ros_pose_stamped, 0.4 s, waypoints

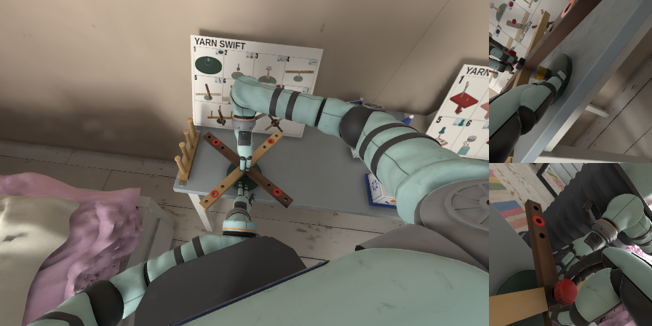R 417 -151 95, 0 1 -100, -93 37 0, 38, tips 13 14 104, 17 64 105, 4 64 106. L 302 -91 0, 10 11 -99, -90 44 -4, 25, tips 47 -87 63, 22 -121 81, 4 -129 85. Base. Camera 111 -17 671, 45 -20 -87, -33 -94 4
right_pose: {position: {x: 0.4169, y: -0.1509, z: 0.0946}, orientation: {x: -0.559, y: 0.829, z: 0.004, w: 0.004}}
right_gripper: {position: 0.0378}
right_thumb: {thumb_x: 0.0126, thumb_y: 0.0140, thumb_z: 0.1045}
right_index: {index_x: 0.0174, index_y: 0.0645, index_z: 0.1052}
right_middle: {middle_x: 0.0039, middle_y: 0.0642, middle_z: 0.1055}
left_pose: {position: {x: 0.3020, y: -0.0912, z: -0.0004}, orientation: {x: -0.527, y: 0.846, z: 0.022, w: 0.071}}
left_gripper: {position: 0.0250}
left_thumb: {thumb_x: 0.0469, thumb_y: -0.0872, thumb_z: 0.0625}
left_index: {index_x: 0.0225, index_y: -0.1207, index_z: 0.0811}
left_middle: {middle_x: 0.0038, middle_y: -0.1290, middle_z: 0.0854}
base: {forward: 0.0000, left: 0.0000, turn_left: 0.000}

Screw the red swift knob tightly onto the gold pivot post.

right_pose: {position: {x: 0.4185, y: -0.1503, z: 0.0953}, orientation: {x: -0.773, y: 0.634, z: 0.003, w: 0.001}}
right_gripper: {position: 0.0313}
right_thumb: {thumb_x: 0.0126, thumb_y: 0.0191, thumb_z: 0.1040}
right_index: {index_x: 0.0174, index_y: 0.0609, index_z: 0.1047}
right_middle: {middle_x: 0.0039, middle_y: 0.0611, middle_z: 0.1050}
left_pose: {position: {x: 0.3010, y: -0.0898, z: -0.0052}, orientation: {x: -0.530, y: 0.845, z: 0.038, w: 0.059}}
left_gripper: {position: 0.0104}
left_thumb: {thumb_x: 0.0461, thumb_y: -0.0875, thumb_z: 0.0627}
left_index: {index_x: 0.0226, index_y: -0.1205, index_z: 0.0814}
left_middle: {middle_x: 0.0061, middle_y: -0.1155, middle_z: 0.0974}
base: {forward: 0.0003, left: 0.0008, turn_left: 0.000}
